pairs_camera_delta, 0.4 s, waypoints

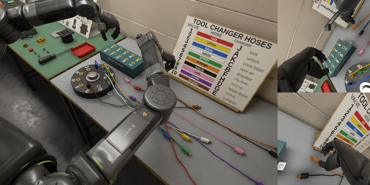R 126 -115 882, 3 69 72, 86 -38 33, 24, tips 16 27 124, 24 67 125, 6 66 125, -10 40 66, -21 39 59. L -138 -263 824, -19 43 88, -83 41 -38, 26, tips 15 -26 124, 24 -67 125, 6 -67 125, -10 -40 66, -21 -39 59. Base. Camera 645, 0 -68 -73

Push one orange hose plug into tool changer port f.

R: position x=+4 y=+13 z=+18 rotation rx=+0.4 ry=-0.3 rz=+2.5 thumb thumb_x=+0 thumb_y=+1 thumb_z=+0 index index_x=+0 index_y=+0 index_z=+0 middle middle_x=+0 middle_y=+0 middle_z=+0 ring ring_x=+0 ring_y=+0 ring_z=+0 little little_x=+0 little_y=+0 little_z=+0 | L: position x=+0 y=+1 z=+0 rotation rx=+0.0 ry=-0.1 rz=-0.1 grip=+1 thumb thumb_x=+0 thumb_y=+0 thumb_z=+0 index index_x=+0 index_y=-1 index_z=+0 middle middle_x=+0 middle_y=-1 middle_z=+0 ring ring_x=+0 ring_y=+0 ring_z=+0 little little_x=+0 little_y=+0 little_z=+0 | base forward=+0 left=+0 turn_left=+0.1
